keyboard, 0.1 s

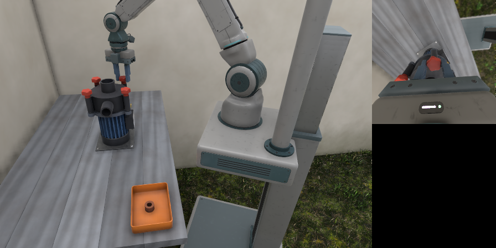R -260 379 979, 0 100 0, 95 0 -30, 36. Base. Camera 1401, 1 52 85, 100 -2 0

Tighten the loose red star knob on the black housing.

> d1 e12 x10
